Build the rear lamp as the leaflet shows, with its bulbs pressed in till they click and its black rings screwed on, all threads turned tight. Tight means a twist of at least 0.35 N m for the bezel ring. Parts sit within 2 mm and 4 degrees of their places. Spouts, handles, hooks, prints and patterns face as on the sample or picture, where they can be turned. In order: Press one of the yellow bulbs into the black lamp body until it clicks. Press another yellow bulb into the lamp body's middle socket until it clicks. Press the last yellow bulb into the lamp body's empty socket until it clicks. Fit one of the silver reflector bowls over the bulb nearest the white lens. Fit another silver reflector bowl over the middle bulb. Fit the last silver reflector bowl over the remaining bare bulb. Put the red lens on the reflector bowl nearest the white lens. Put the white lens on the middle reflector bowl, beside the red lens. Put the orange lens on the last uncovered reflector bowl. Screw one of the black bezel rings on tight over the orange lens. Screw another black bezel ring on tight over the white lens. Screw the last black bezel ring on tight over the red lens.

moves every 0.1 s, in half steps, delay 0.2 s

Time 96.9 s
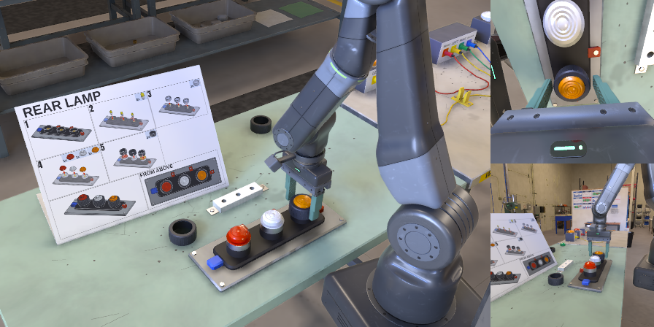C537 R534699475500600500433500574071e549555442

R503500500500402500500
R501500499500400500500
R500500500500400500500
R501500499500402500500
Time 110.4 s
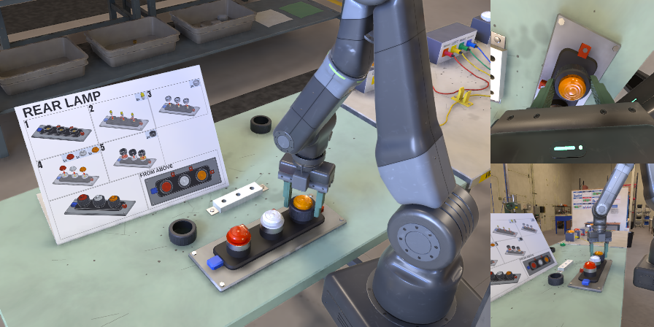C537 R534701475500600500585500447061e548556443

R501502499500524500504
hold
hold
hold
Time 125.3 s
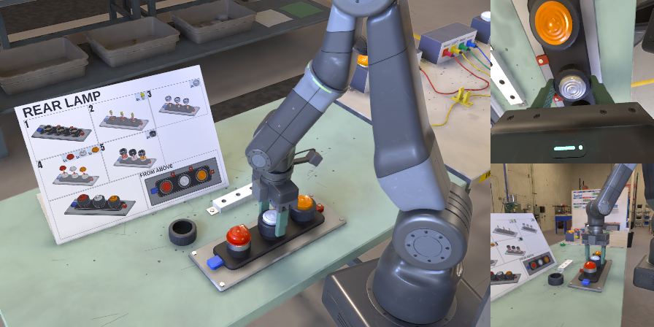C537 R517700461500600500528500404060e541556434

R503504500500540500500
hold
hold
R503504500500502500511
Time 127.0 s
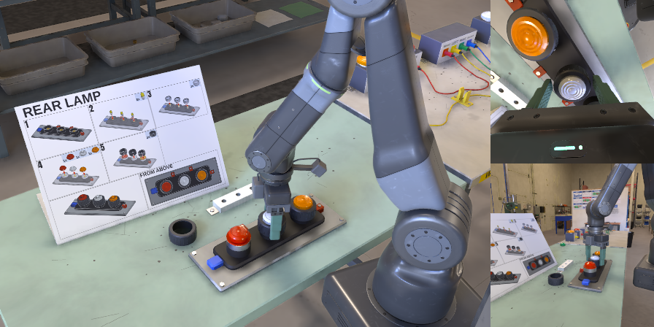C537 R517700461500600500530500404071e540557434

R501498499500390500500
R501498499500390500500
R500500500500390500500
R501500501500390500500
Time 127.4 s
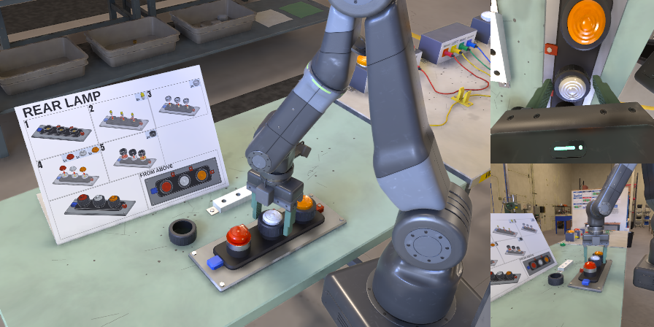C537 R517700461500600500590500456071e540557434

R501500501500390500500
R503498500500390500500
R501498499500390500500
R501500499500390500500
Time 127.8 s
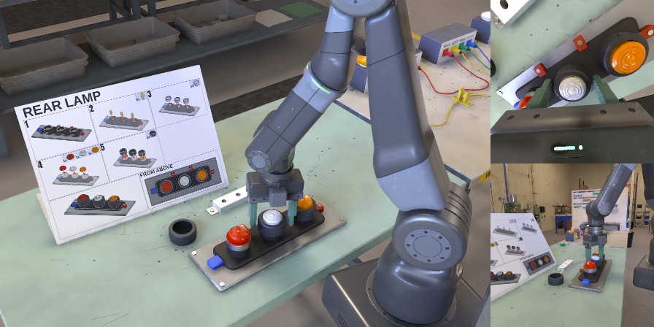C537 R517700462500600500594500535071e540557434

R501500501500390500500
R501500501500390500500
R503498500500390500500
R501498499500392500500
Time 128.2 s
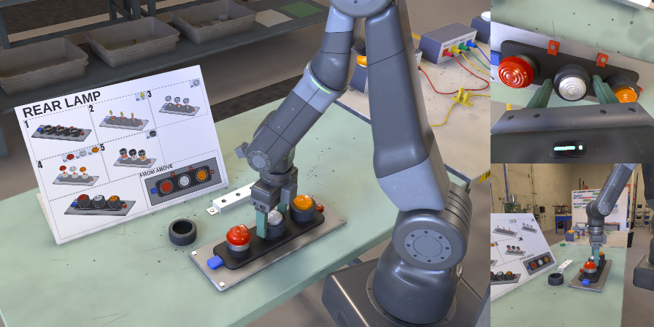C537 R517700462500600500539500592071e540557434

R501498499500392500500
R500500500500390500500
R501500501500390500500
R501500501500390500500
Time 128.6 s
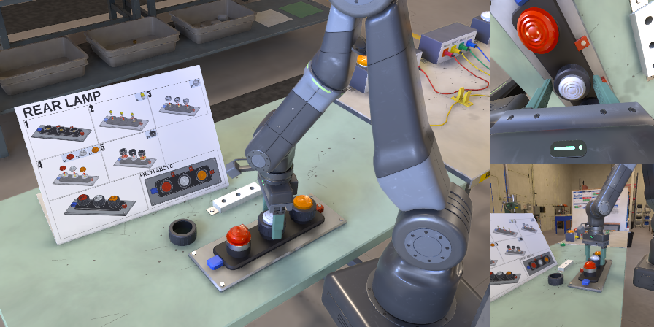C537 R517700461500600500460500592071e540557434

R503498500500390500500
R501498499500390500500
R501498499500390500500
R501500501500390500500
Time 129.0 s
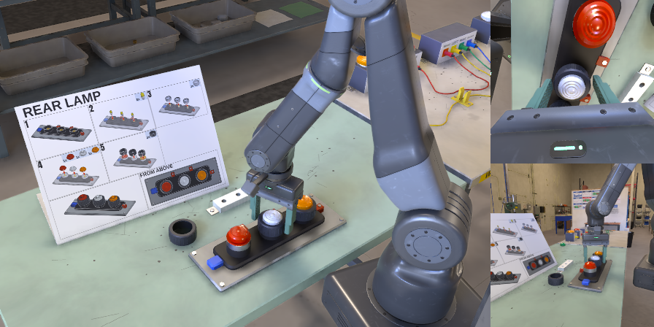C537 R517700462501600500406501534071e540557434

R501500501500390500500
R501500501499394501500
R501498499499410501500
R501498499500432500500
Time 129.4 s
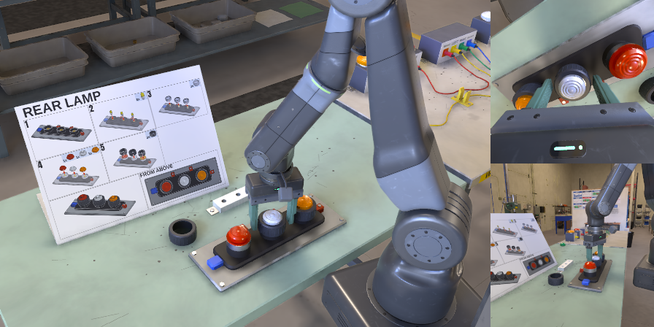C537 R517700462501600500411501455071e540557434

R501500499500462500500
hold
hold
hold
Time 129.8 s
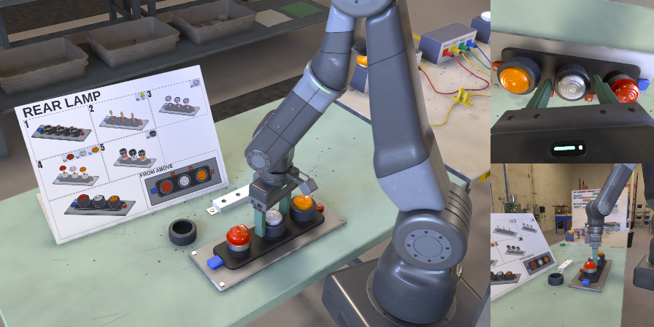C537 R517700461500600500437500422071e540557434

R503498500500500500486
hold
hold
hold
hold
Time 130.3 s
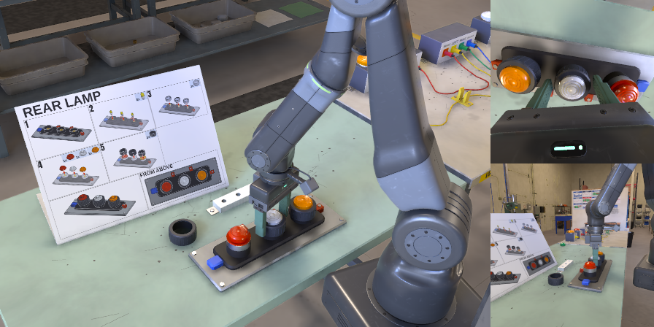C537 R517700461500600500437500422060e541557434

R501500501500500500495
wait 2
R501500501500526500500
R503500500500554500500
R503500500501578501500
R501500499501596501500
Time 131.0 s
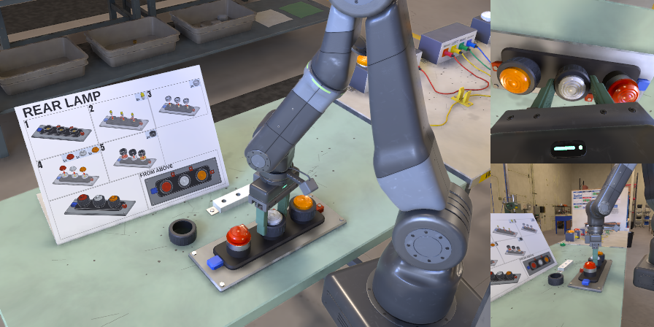C537 R517700461500600500428500431060e541557434

R501500499500604500500
R500500500500604500500
R500500500500604500500
R500500500501604499500
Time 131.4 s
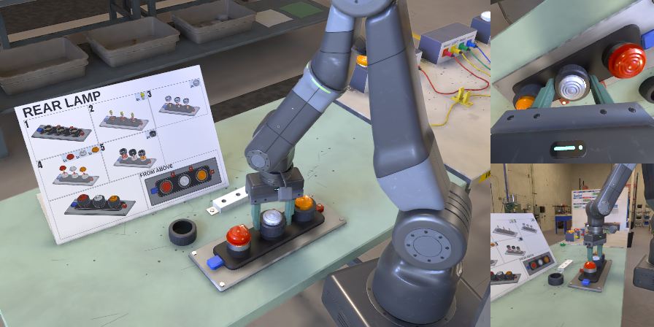C537 R517700461500600500400500494060e541557434

R501500501501604499500
R501502501501604499500
R501502501501604499500
R501502501501606499500
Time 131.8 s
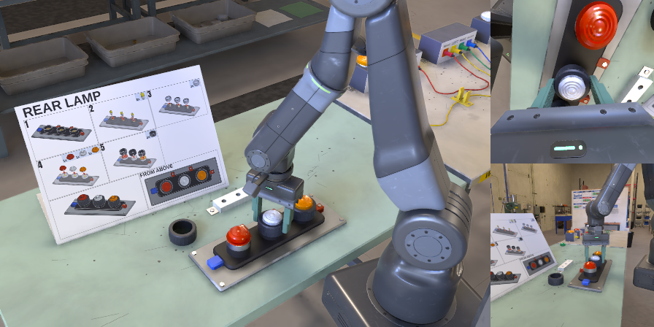C537 R517700461500600500424500565060e540557434

R501502501501606499500
R501502501501604499500
R501502501501604499500
R501502501501604499500
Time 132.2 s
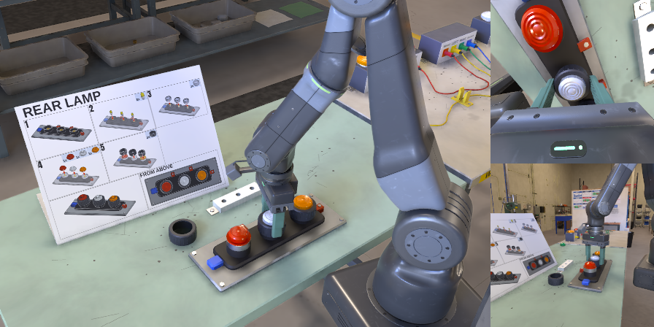C537 R517700461500600500491500600060e540557434

R501502501501604499500
R501502501501604499500
R501502501500604500500
R503502503500604500500
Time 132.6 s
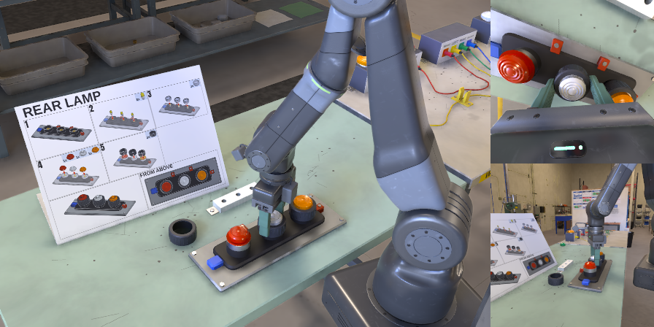C537 R517700462500600500563500578060e540557434

R503502503500606500500
R503502503500606500500
R503502500499612499500
R504502498500618500500
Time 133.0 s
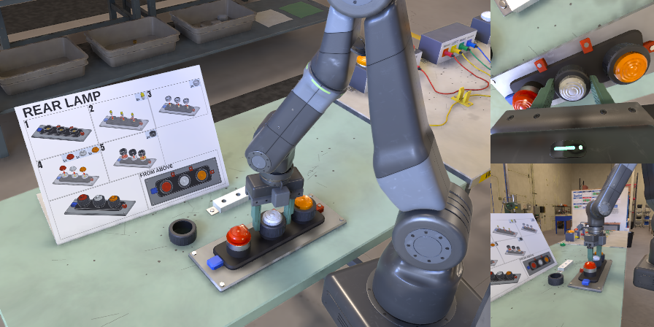C537 R517700462500600500599500516060e540557434

R503502500500620500500
R503502500500616500500
R503502500500604500500
R501502499500586500500
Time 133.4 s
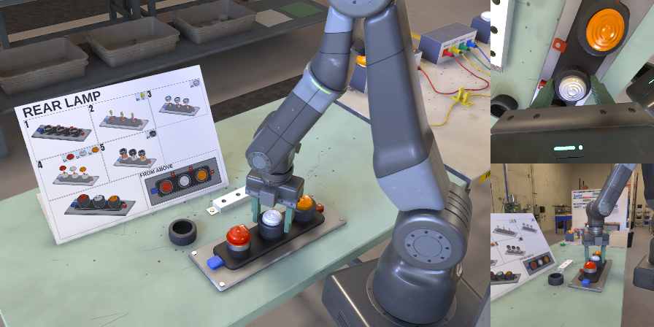C537 R517701462500600500582500443061e540557434

R501502499500574500500
R501502501500558500500
R501500501500536500500
hold
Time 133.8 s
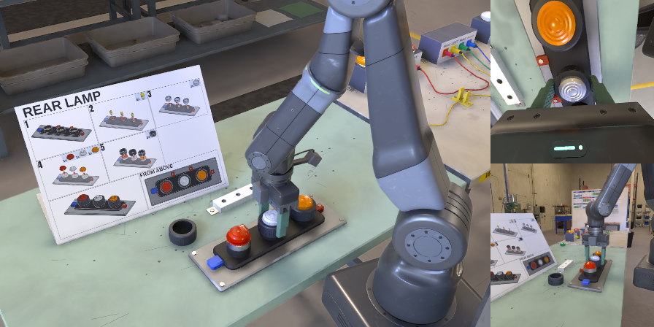C537 R517701462500600500543500410060e540557434

R500500500500516500500
hold
hold
R501500501499510501514
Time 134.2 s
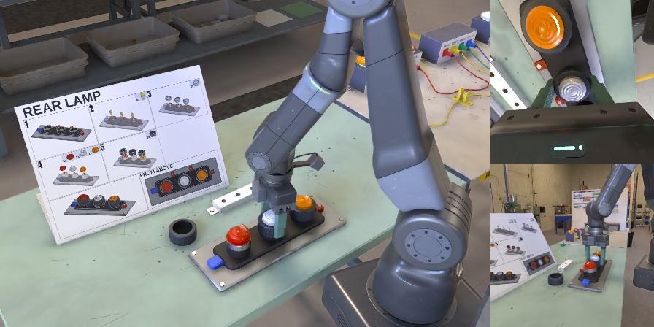C537 R517701462501600500536500407060e540557434

hold
R501500501500510500500
hold
hold
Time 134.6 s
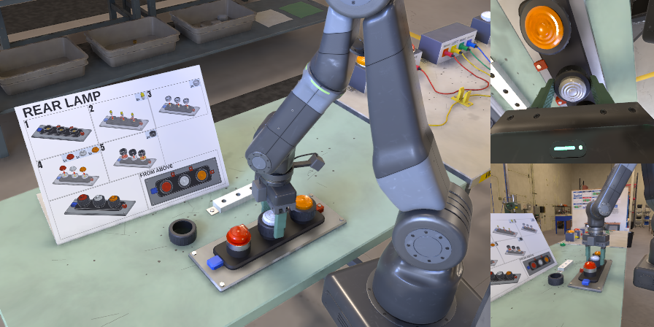C537 R517701462500600500535500406060e540557434

hold
hold
hold
R501486499
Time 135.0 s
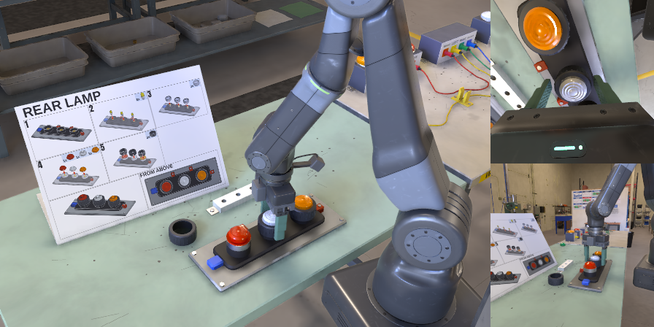C537 R517701462500600500531500405074e540557434

R501470499
R500446500
R497432500500496500500
R476434500500488500500
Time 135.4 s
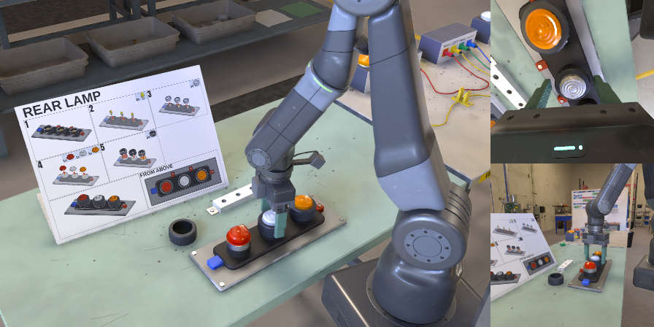C537 R517697462501600500531500405074e546554431

R453450501500478500504
R434474502500470500500
R425496502500466500500
R419508502500466500500
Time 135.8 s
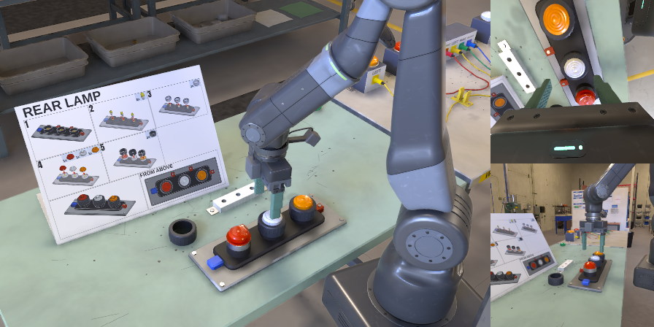C537 R510684462500600500542500409074e552552427

R419514502500466500500
R421516501499464501500
R422518502499464501500
R422520502499464501500
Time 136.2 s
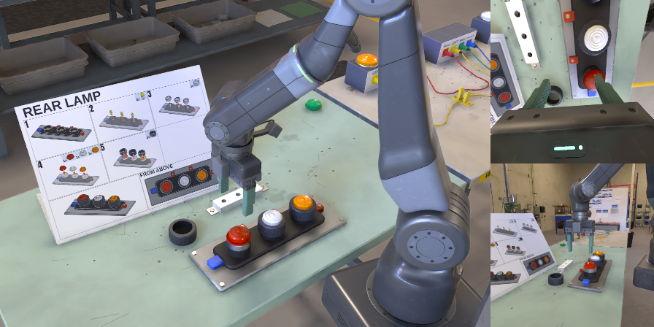C537 R493686462501600500564500423078e539557430

R422526502500464500500
R428538502501468501500
R439548501500472503500
R465544500499482501500
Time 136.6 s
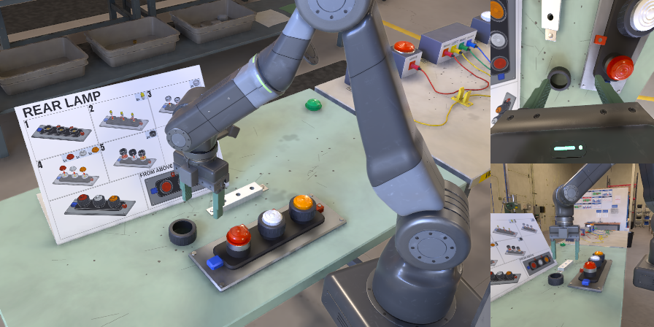C537 R475692463501600500582499442078e525564431

R486532501500486500500
R499516501500458500500
R503504500499422501500
R503500500499404501500
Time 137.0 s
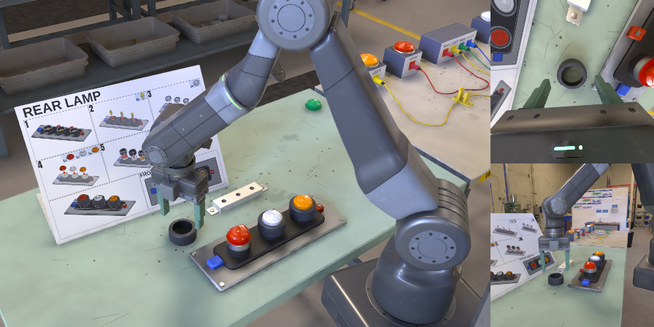C537 R468700463501600500590499457078e518569433

R503498500501400501500
R501498499500400500500
R501498499500400500500
R503500500500400500500
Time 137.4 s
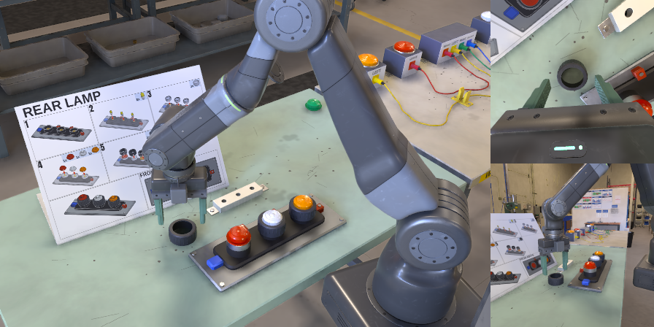C537 R468700463500600500597500525078e518569433

R503498500500400500500
R503498500500400500500
R503498500500400500500
R503500500500400500500
